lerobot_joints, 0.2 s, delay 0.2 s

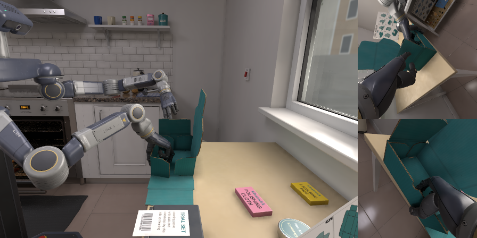R joints 17 64 -61 74 44 -76 20, 605 -37 839, -6 -3 -100, 91 41 -7, 43, tips 15 16 124, 23 71 125, 6 78 125, -10 41 65, -22 39 58. L joints 36 89 -73 50 107 -76 -87, 658 219 942, 38 6 -92, 1 100 7, 51, tips 27 -83 87, 26 -144 96, 6 -154 101, -10 -37 59, -21 -38 54. Torso joints 475. Base. Camera 662 -822 1231, 3 96 -26, 100 -3 1
{"right_j1.pos": 16.7, "right_j2.pos": 64.0, "right_j3.pos": -60.9, "right_j4.pos": 73.9, "right_j5.pos": 43.8, "right_j6.pos": -76.1, "right_j7.pos": 20.3, "right_grip.pos": 45, "right_thumb_x.pos": 15.1, "right_thumb_y.pos": 16.2, "right_thumb_z.pos": 124.3, "right_index_x.pos": 23.2, "right_index_y.pos": 70.7, "right_index_z.pos": 125.4, "right_middle_x.pos": 5.9, "right_middle_y.pos": 78.4, "right_middle_z.pos": 124.9, "right_ring_x.pos": -9.6, "right_ring_y.pos": 40.5, "right_ring_z.pos": 65.1, "right_little_x.pos": -21.5, "right_little_y.pos": 39.1, "right_little_z.pos": 58.1, "left_j1.pos": 36.0, "left_j2.pos": 88.5, "left_j3.pos": -73.0, "left_j4.pos": 50.1, "left_j5.pos": 107.1, "left_j6.pos": -76.2, "left_j7.pos": -86.7, "left_grip.pos": 53, "left_thumb_x.pos": 26.7, "left_thumb_y.pos": -83.4, "left_thumb_z.pos": 87.2, "left_index_x.pos": 26.2, "left_index_y.pos": -143.8, "left_index_z.pos": 96.4, "left_middle_x.pos": 5.6, "left_middle_y.pos": -154.1, "left_middle_z.pos": 100.9, "left_ring_x.pos": -9.5, "left_ring_y.pos": -37.4, "left_ring_z.pos": 59.1, "left_little_x.pos": -21.0, "left_little_y.pos": -38.2, "left_little_z.pos": 54.1, "t1.pos": 474.7, "forward.pos": 0.0, "left.pos": 0.0, "turn_left.pos": 0.0}

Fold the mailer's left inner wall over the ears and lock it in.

{"right_j1.pos": 16.5, "right_j2.pos": 63.9, "right_j3.pos": -61.1, "right_j4.pos": 73.2, "right_j5.pos": 44.2, "right_j6.pos": -76.4, "right_j7.pos": 20.0, "right_grip.pos": 46, "right_thumb_x.pos": 15.0, "right_thumb_y.pos": 16.6, "right_thumb_z.pos": 124.3, "right_index_x.pos": 23.4, "right_index_y.pos": 71.1, "right_index_z.pos": 125.7, "right_middle_x.pos": 6.1, "right_middle_y.pos": 79.4, "right_middle_z.pos": 125.6, "right_ring_x.pos": -9.6, "right_ring_y.pos": 40.6, "right_ring_z.pos": 64.4, "right_little_x.pos": -21.3, "right_little_y.pos": 39.1, "right_little_z.pos": 58.1, "left_j1.pos": 35.9, "left_j2.pos": 88.6, "left_j3.pos": -73.0, "left_j4.pos": 50.0, "left_j5.pos": 107.1, "left_j6.pos": -76.3, "left_j7.pos": -86.8, "left_grip.pos": 54, "left_thumb_x.pos": 26.7, "left_thumb_y.pos": -83.5, "left_thumb_z.pos": 88.0, "left_index_x.pos": 26.0, "left_index_y.pos": -144.1, "left_index_z.pos": 96.2, "left_middle_x.pos": 2.3, "left_middle_y.pos": -155.1, "left_middle_z.pos": 99.6, "left_ring_x.pos": -10.5, "left_ring_y.pos": -37.9, "left_ring_z.pos": 59.3, "left_little_x.pos": -20.5, "left_little_y.pos": -38.2, "left_little_z.pos": 54.3, "t1.pos": 474.4, "forward.pos": 0.0, "left.pos": 0.1, "turn_left.pos": 0.0}
